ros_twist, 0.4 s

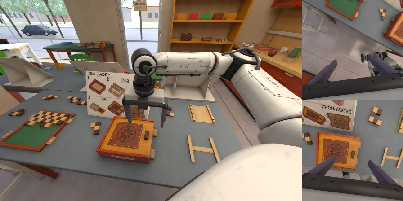R 398 -153 180, 1 0 -100, -59 -81 -1, 128. L 366 385 316, 0 0 -100, 0 -100 0, 128. Base. Head -29 40. Camera 144 -41 536, 67 -37 -64, -48 -88 0

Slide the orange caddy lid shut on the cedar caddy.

right_twist: {linear: {x: -0.001, y: 0.000, z: 0.022}, angular: {x: 0.00, y: 0.00, z: 0.00}}
right_gripper: {position: 0.128}
left_twist: {linear: {x: 0.000, y: 0.000, z: 0.000}, angular: {x: 0.00, y: 0.00, z: 0.00}}
left_gripper: {position: 0.128}
cmd_vel: {linear: {x: 0.000, y: 0.000}, angular: {z: 0.000}}
head: {pan: 0.00, tilt: 0.00}
